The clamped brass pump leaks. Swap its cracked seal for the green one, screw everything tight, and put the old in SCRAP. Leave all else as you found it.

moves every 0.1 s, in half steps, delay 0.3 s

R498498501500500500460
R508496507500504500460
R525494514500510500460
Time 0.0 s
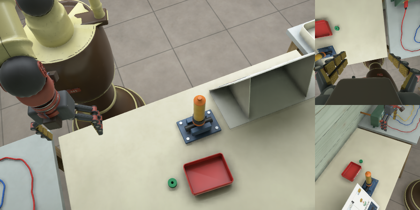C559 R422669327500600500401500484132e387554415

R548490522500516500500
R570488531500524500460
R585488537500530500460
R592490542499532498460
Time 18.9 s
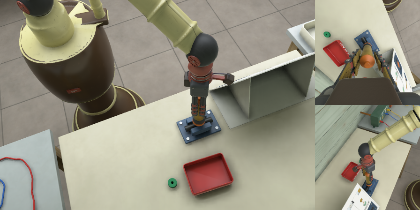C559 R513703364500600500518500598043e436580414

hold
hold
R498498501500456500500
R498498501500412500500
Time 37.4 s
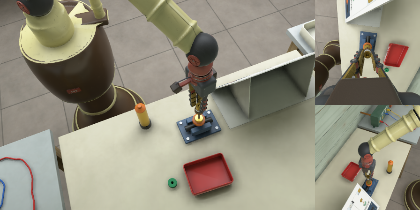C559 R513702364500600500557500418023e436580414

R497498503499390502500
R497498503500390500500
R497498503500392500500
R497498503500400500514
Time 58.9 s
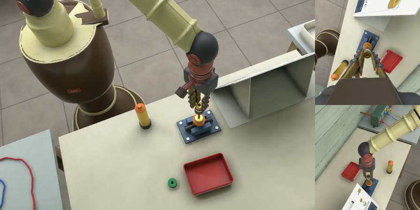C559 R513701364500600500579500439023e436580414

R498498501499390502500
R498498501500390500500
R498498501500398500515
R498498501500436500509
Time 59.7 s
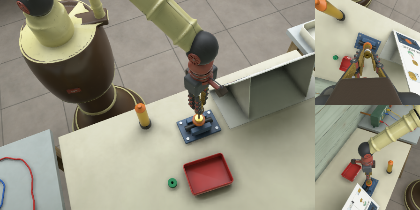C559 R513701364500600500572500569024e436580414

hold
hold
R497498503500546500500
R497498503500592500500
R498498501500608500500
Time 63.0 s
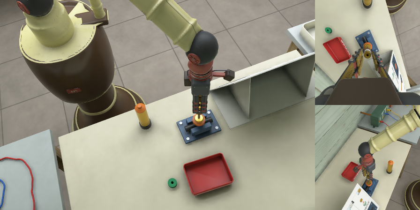C559 R513701364500600500517500599030e436580414

hold
R497498503500498500493
R498498501500500500504
hold
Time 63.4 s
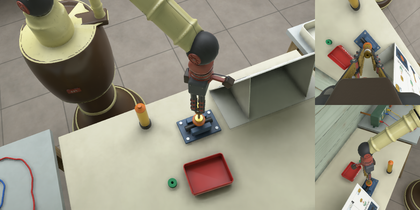C559 R513701364500600500535500594024e436580414

hold
R498498501500454500500
R497498503500410500500
R498498501500396500500
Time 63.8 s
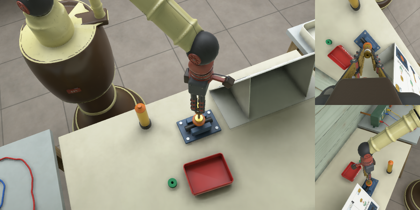C559 R513701364500600500535500594023e436580414

R498498501500394500500
R498498501500394500500
R498498501500394500500
R498498501500394500500
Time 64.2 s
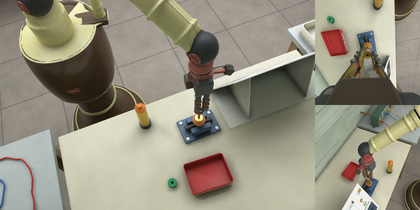C559 R513701364500600500472500596023e436580414

R498498501500394500500
R498498501500394500500
R498498501500394500500
R498498501500394500500
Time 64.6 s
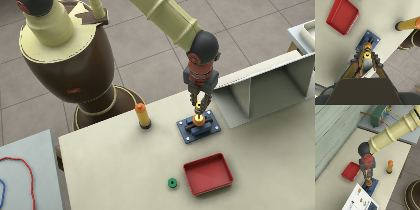C559 R513701364500600500411500546023e436580414

R498498501500394500500
R498498501500394500500
R499498502500394500500
R499498502498394499500
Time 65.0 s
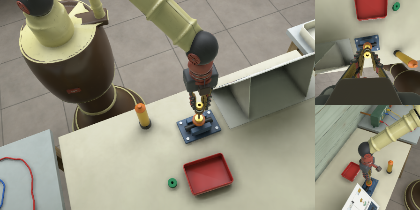C559 R513701364500600500402500478023e436580414

R499498502498392499500
R499498502499392502500
R499496502499394502500
R497496503500394500500
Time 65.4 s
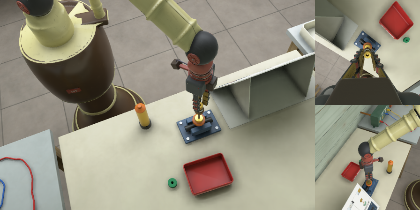C559 R513701364500600500457500409023e436579414

R497496503500394500500
R497494503500394500500
R497494503500402500500
R497492503500438500500
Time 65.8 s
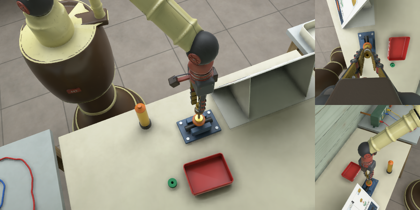C559 R513701364500600500536500407023e436580414

R498492501
hold
R498496501
hold
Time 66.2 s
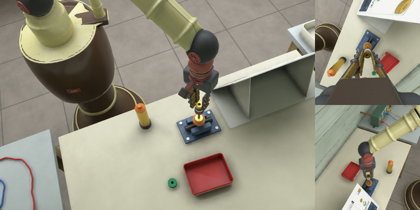C559 R513700364500600500581500442023e435579414

hold
R494482500
R489466495
R477462485500508500500
R466472475500520500500
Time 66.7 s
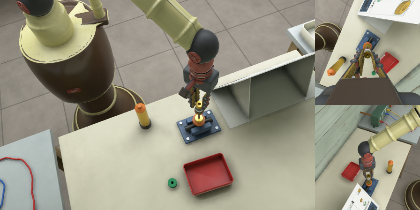C559 R513700364500600500581500442023e435579414

R458486471500528500500
R455496468500534500500
R455506468500536500500
R457512469500536500500
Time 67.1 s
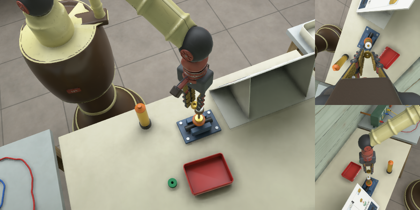C559 R507693359500600500575500434023e431576414

R460518472498536499500
R462524472498536501500
R464530475499536502500
R466534475500536500500
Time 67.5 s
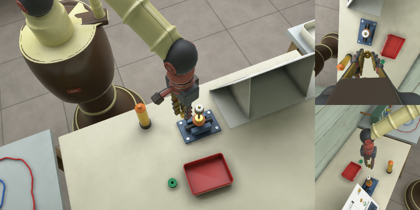C559 R498695352500600500554500416023e427574411

R469538478500536500500
R472540481498536499500
R476542483498536499500
R477544485498536499500
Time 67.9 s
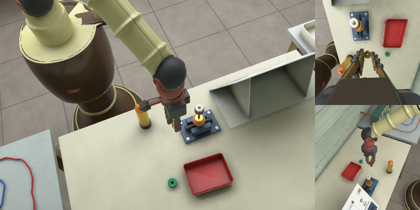C559 R492701347500600500532500405023e425576407

R481546488500536500500
R482548489500536500500
R486550492498536499500
R487550494499536498500
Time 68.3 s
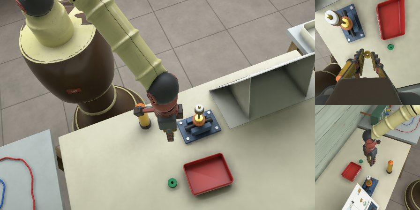C559 R486712342500600500502500400023e425580403

R488550497500536500500
R491550495500536500500
R495552496498536499500
R496552499499534498500
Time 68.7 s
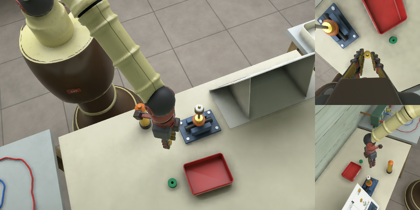C559 R483724340500600500474500403023e427586398

R496546501499528498500
R496540501500522500500
R498528501500512500500
R499516502
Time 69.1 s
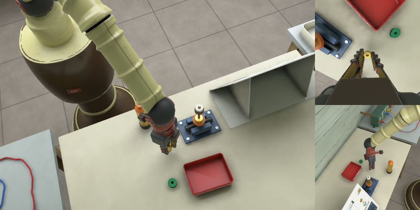C559 R483736339500600500450500414023e430593395

R499504502
R498500501
hold
hold
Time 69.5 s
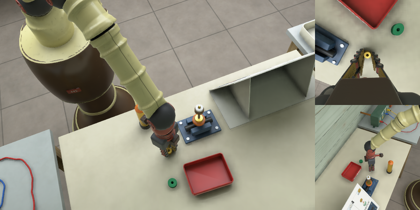C559 R483742339500600500443500418023e431597393

R498500501
hold
hold
R499500502500500500514
R499500502500500500511
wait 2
R498498501
hold
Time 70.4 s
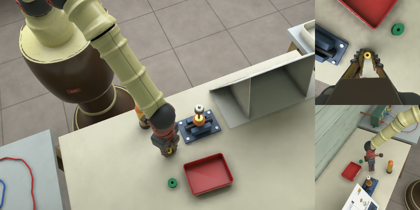C559 R483742339500600500443500418024e431598393

hold
hold
R498480501498500499507
R499456502
R501428504
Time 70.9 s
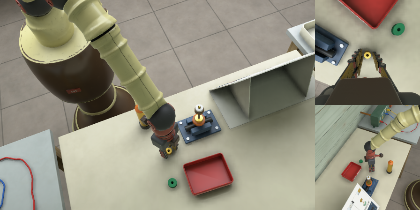C559 R483742339500600500443500418035e431598393

R502410507
R509400511
R514398517502500501500
R524398524
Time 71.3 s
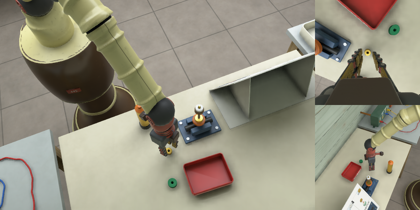C559 R483734340500600499443500418035e429592395

R535402531
R546414541
R555424547
R565442556
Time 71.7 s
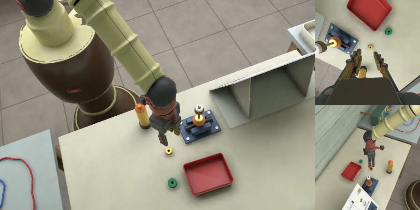C559 R486715342500600499443500418042e425580403

R572460561
R570488560
R562510552
R540534535
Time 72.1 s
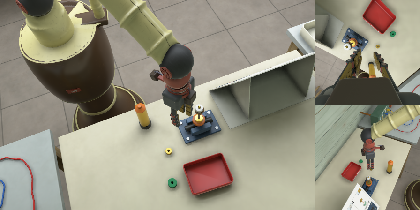C559 R497697351500600499443500418042e427575411

R518546516
R503542505
R497528503501500498481
R497514503
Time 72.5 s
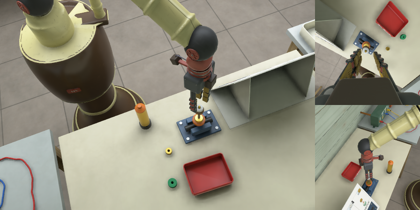C559 R512697363499600500443499418042e435578415

R498506501
hold
hold
hold
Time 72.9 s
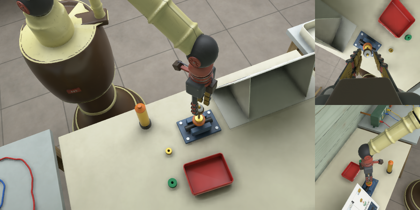C559 R513704364500600500443500418042e437581414

hold
hold
hold
R498498501500500500496
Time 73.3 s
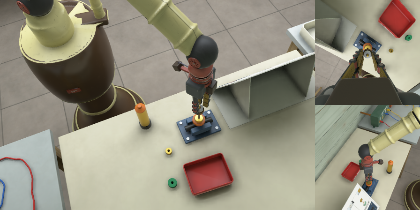C559 R513705364500600500443500418026e437581413

R498488501
R498470501
R492454506
R482446513
R464458525
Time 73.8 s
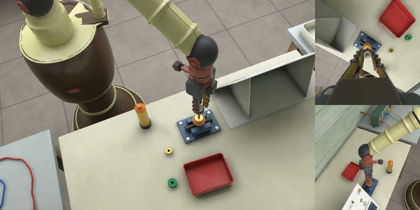C559 R513705364500600500443500418025e437581413

R441484539
R426520547
R428548548
R438572540
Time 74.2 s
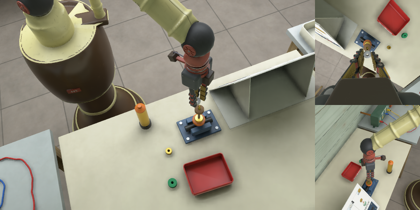C559 R509694366500600500443500418025e431574417

R451586532
R464594525
R472598519
R480598513
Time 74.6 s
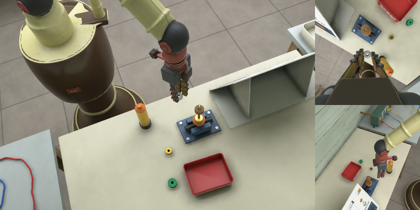C559 R494704376500600500443500418025e425570421

R487594509
R494580505
R497562503
R498540501
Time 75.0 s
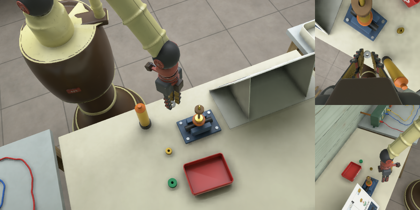C559 R488726380499600500443500418025e430578418

R498524501
R498512501
hold
hold
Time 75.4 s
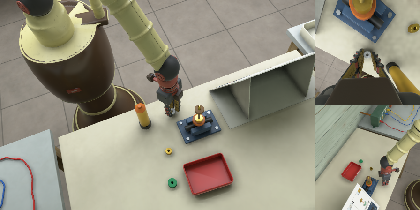C559 R487740380499600500443500418025e435586414

R498500501500500500515
R498500501500500500513
hold
hold
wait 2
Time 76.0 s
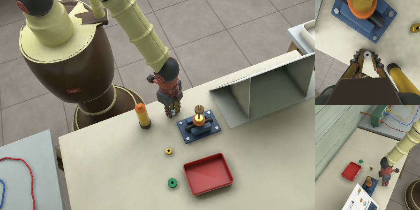C559 R487742380500600500443500418025e436587414

hold
hold
hold
hold
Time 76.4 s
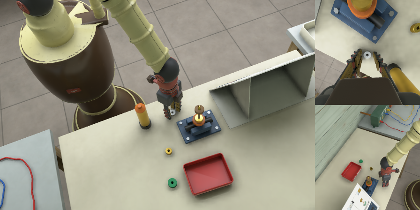C559 R487742380500600500443500418038e436587414

R499480502500500500508
R499460502
R500432500
R501414498
R507400496
R513398491
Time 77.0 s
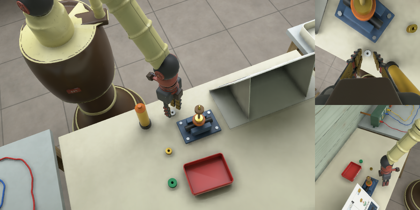C559 R487736380500600500443500418038e434585415

R521400485
R531402480
R543408473
R552420465
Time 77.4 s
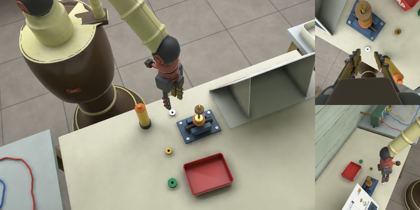C559 R490715378500600500443500418046e427574420

R562444458
R570466454
R561500462
R544526471
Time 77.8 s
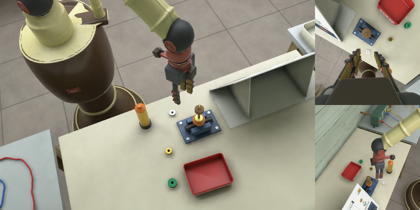C559 R498698373500600500443500418046e425570421

R521548485
R506556495
R497548503
R497528503499500498482
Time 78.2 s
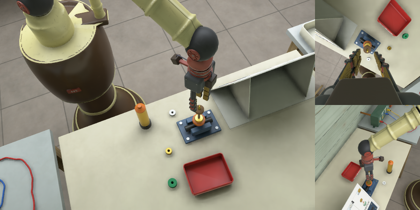C559 R512699364499600501443500418046e434578415

R499512502
R498506501
R498502501
hold
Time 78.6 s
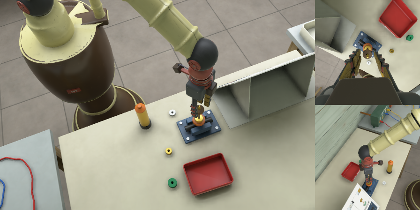C559 R513707364500600500443500418046e437582413

hold
hold
hold
hold
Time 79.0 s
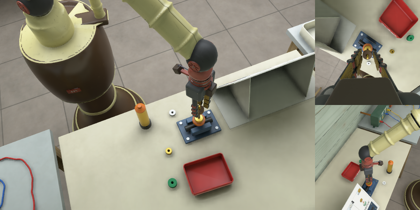C559 R513708364500600500443500418034e438583413

R498482501500500500496
R498462501
R498444501500502500500
R497438495500506500500
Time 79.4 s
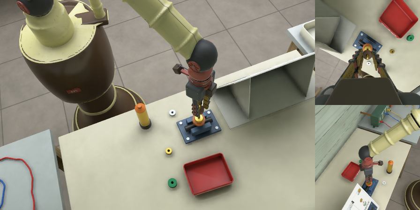C559 R513708364500600500443500418031e438583413

R502444473500508500500
R504460449500510500500
R505482424500512500500
R508496409500512500500
